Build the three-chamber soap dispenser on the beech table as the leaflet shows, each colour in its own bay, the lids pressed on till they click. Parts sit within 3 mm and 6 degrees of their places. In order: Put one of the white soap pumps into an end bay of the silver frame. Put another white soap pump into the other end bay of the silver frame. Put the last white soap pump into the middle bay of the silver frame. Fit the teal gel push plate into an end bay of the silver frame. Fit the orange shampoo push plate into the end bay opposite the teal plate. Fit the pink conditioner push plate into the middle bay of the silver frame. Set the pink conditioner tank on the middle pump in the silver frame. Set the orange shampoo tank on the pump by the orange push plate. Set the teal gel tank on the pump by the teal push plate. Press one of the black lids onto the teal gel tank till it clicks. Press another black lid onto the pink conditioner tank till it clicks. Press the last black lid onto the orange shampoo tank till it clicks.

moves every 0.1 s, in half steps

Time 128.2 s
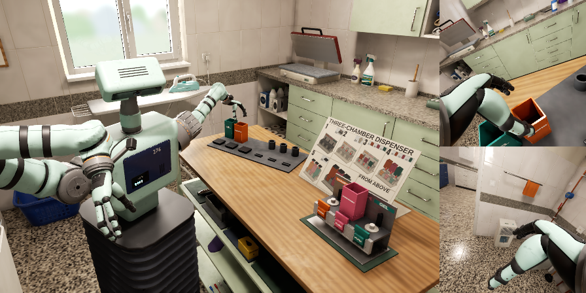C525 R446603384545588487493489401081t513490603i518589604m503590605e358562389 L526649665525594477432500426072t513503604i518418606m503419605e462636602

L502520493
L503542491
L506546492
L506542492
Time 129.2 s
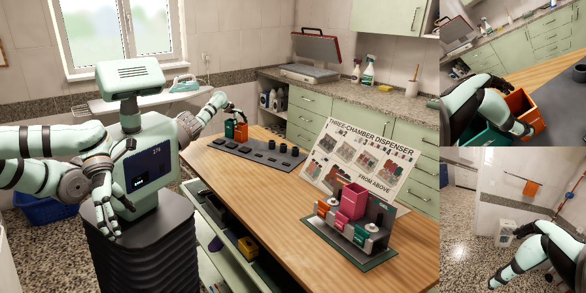C525 R446603384546588487493489401081t513490603i518589604m503590605e358562389 L528660663525594477432500426072t513503604i518418606m503419605e463642599

Lt502488501i500508501m500509500
Lt501489501m500509500
Lt501492500i500507501m500507500
Li500504500m500506500
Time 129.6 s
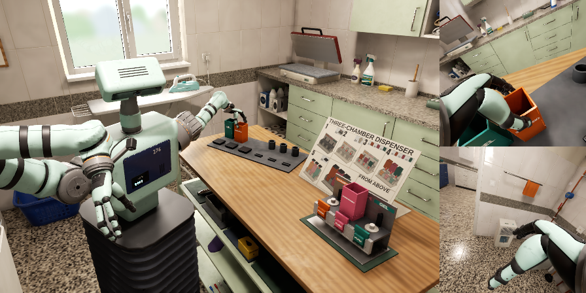C525 R446603384545588487493489401081t513490603i518589604m503590605e358562389 L528660663525594477432500426054t514492605i518425606m503428605e463642599

Lt501495499
Lt500495499i500502499m500506499
Lt500494499i500502499m500508499
Lt500493500i500503500
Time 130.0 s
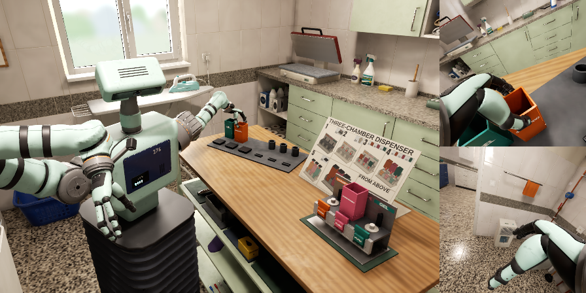C525 R446603384545588487493489401081t513490603i518589604m503590605e358562389 L528660663525594477432500426049t515491604i518429606m503430605e463642599

Lt500491500i500505500m500508499
Lt499489500i500506499m501508498
Lt499487500i500506500
L499492498
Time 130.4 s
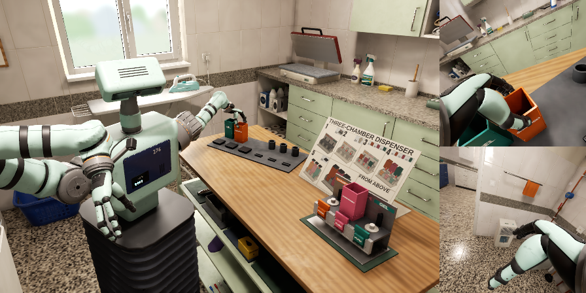C525 R446603384545588487493489401081t513490603i518589604m503590605e358562389 L528660663525594477432500426048t515492605i518431605m504432605e463642599

L501470496
L508448485e500486506
L529458451500504500500e501506498
L552482417500506500500e500526487
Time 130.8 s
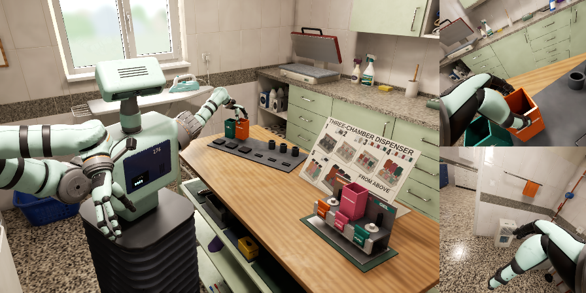C525 R446603384545588487493489401081t513490603i518589604m503590605e358562389 L531653659525594477432500427048t514491605i518431606m504432605e462641600

L564494401500506500500i500500499m499501500e504532484
L569494397500506500500m499502501e510526486
L568494395498508501500i500500499m499503501e517522488
L567494396498508499500t500491499i500504499m500506500e522518489
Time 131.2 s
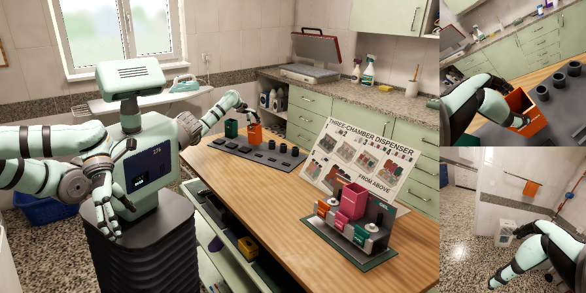C525 R447603384545588487493489401081t513490603i518589604m503590605e358562389 L545653637523594476429500430048t514489605i518428605m503428606e464648596

L564494395498508499500i500508500m500509499e524514491
L562494393498508501500e527510494
L557494391500506500500e528506496
L549492387499506498500e527506494
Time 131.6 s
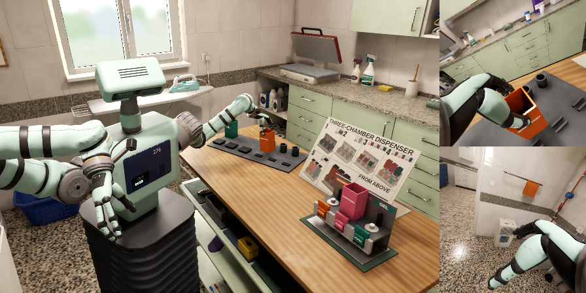C525 R447603384545588487493489401081t513490603i518589604m503590605e358562389 L559653614522594475425500433048t514491605i518430605m503431606e470650595

L542490383498508499500e530504495
L535492381498508501500e532500496
L525492382498508501500
L520490379498508499500
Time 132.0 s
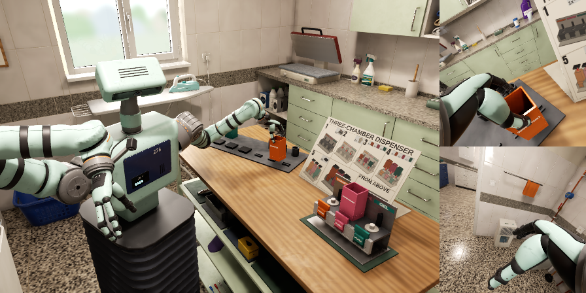C525 R447603384545588487493489401081t513490603i518589604m503590605e358562389 L566652591521594474423500437048t514491605i518430605m503431606e477650594

L515490378498508499500
L513490379498506501500e550482499
L513490379498506501500e560478496
L513490379500508500500e567470494
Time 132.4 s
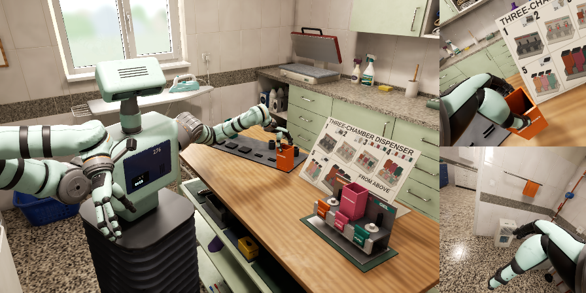C525 R447603384545588487493489401081t513490603i518589604m503590605e358562389 L570650561520594473419500441048t514491605i518430605m503431606e487646594

L511488379500508500500e574464490
L511488379498506501500e583456483
L511488379498506501500e589448475
L513490379498508501500e591442464
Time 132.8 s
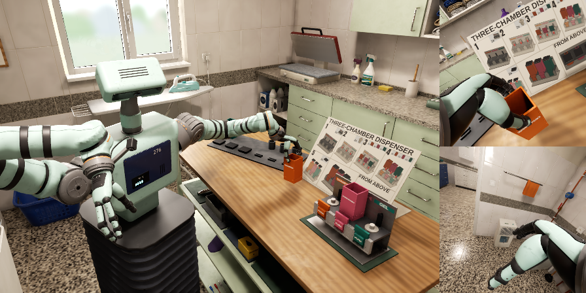C525 R447603384545588487493489401081t513490603i518589604m503590605e358562389 L573649534519594472417500445048t514491605i518430605m503431606e506636590

L513488379498508501500e590440454
L513484379498508501500e591440441
L517474386e587450428
L524458392498506499500e578474413
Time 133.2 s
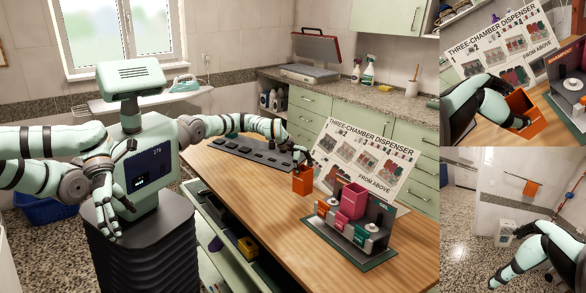C525 R447603384545588487493489401081t513490603i518589604m503590605e358562389 L576647511517594472414500448048t514491605i518430605m503431606e526623577

L531436403498508499500
L537420416
L543406435498504499500
L546396451498506499500e539472421
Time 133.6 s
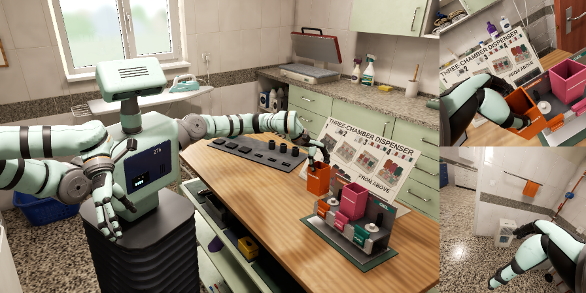C525 R447603384545588487493489401081t513490603i518589604m503590605e358562390 L586631489516594471413500451048t514491605i518430605m503431606e539617558

L547396461e532472426
L544412468498504499500e525474430
L532472476
L518536484
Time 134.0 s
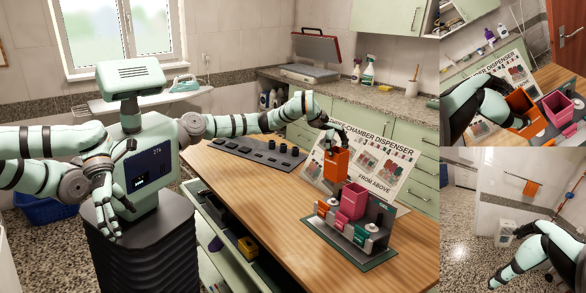C525 R447603383545588487493489401081t513490603i518589604m503590605e358562390 L595616482515594470411499454048t514491605i518430605m503431606e544613544

L509564495
L501560502
L497534503
L496508501
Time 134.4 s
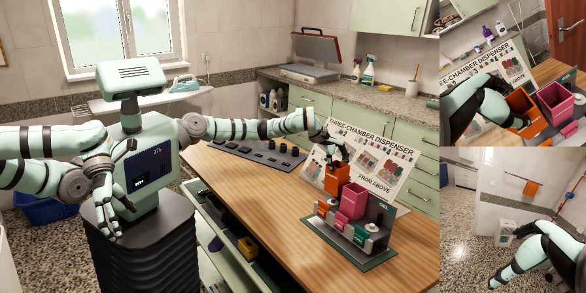C525 R447603384545588487493489401081t513490603i518589604m503590605e358562389 L596628481516594469411500454048t514491605i518430605m503431606e543620546

L498498499
hold
L498496501502502499500
L498496501507504504500
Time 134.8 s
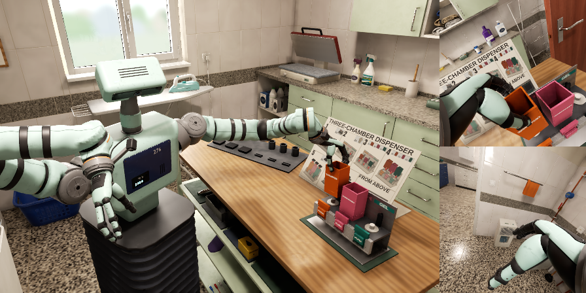C525 R447603383545588487493489401081t513490603i518589604m503590605e358562389 L596629481516594470411500454048t514491605i518430605m503431606e543620546

L501496502512506507500
L501496502510504505500
hold
hold
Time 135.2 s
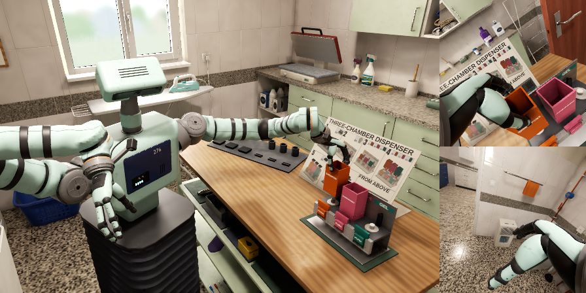C525 R447603384545588487493489401081t513490603i518589604m503590605e358562389 L597629481511596476410500457048t514491605i518430605m503431606e544619544

hold
hold
L496496501
L494496502
hold
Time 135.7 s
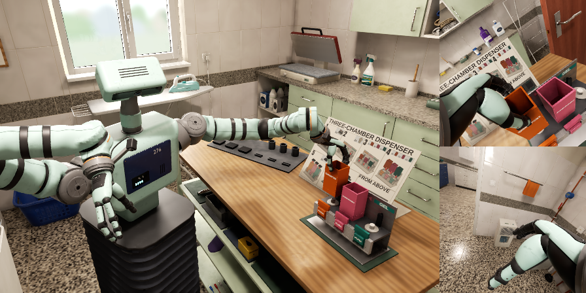C525 R447603384545588487493489401081t513490603i518589604m503590605e358562389 L596629481511596476410500457048t514491605i518430605m503431606e544619544

hold
L501496502
L501498504
L499504502
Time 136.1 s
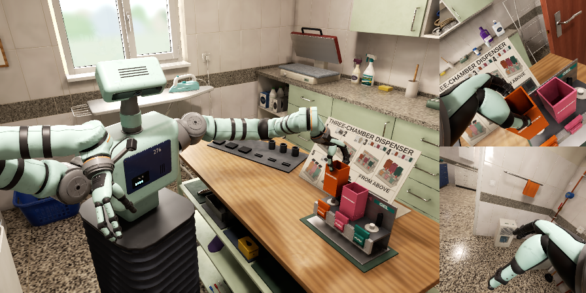C525 R447603384545588487493489401081t513490603i518589604m503590605e358562389 L597629481511596476410500457048t514491605i518430605m503431606e544619544

L498512501
L498514501
L498512501
Le499512496
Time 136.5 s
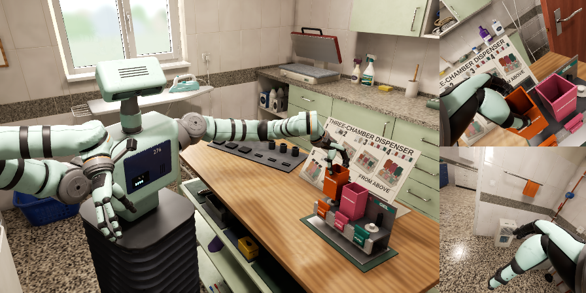C525 R447603384545588487493489401081t513490603i518589604m503590605e358562389 L597633481511596476410500457048t514491605i518430605m503431606e543621545

hold
hold
L496496501
L496500501
L498512501
